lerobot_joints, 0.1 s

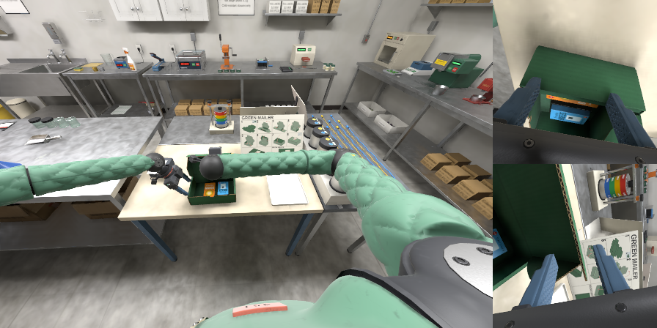R joints 60 34 -80 124 6 -100 -2, 728 -55 263, 83 -17 -53, 52 -10 85, 44. L joints 82 43 -110 97 106 -47 -59, 747 128 83, -9 -47 -88, 98 -19 0, 80. Torso joints 806. Base. Camera 143 -22 770, 69 -20 -69, -27 -96 0
{"right_j1.pos": 60.3, "right_j2.pos": 34.1, "right_j3.pos": -80.1, "right_j4.pos": 124.2, "right_j5.pos": 6.3, "right_j6.pos": -100.3, "right_j7.pos": -2.3, "right_grip.pos": 40, "left_j1.pos": 82.0, "left_j2.pos": 43.1, "left_j3.pos": -110.1, "left_j4.pos": 97.3, "left_j5.pos": 106.5, "left_j6.pos": -47.0, "left_j7.pos": -58.9, "left_grip.pos": 72, "t1.pos": 806.4, "forward.pos": 0.0, "left.pos": 0.0, "turn_left.pos": 0.0}

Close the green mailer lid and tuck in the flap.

{"right_j1.pos": 61.4, "right_j2.pos": 33.0, "right_j3.pos": -72.7, "right_j4.pos": 123.0, "right_j5.pos": 26.2, "right_j6.pos": -103.3, "right_j7.pos": -5.2, "right_grip.pos": 49, "left_j1.pos": 81.9, "left_j2.pos": 42.7, "left_j3.pos": -110.6, "left_j4.pos": 97.1, "left_j5.pos": 105.9, "left_j6.pos": -47.0, "left_j7.pos": -58.4, "left_grip.pos": 73, "t1.pos": 804.6, "forward.pos": 0.0, "left.pos": 0.0, "turn_left.pos": 0.0}
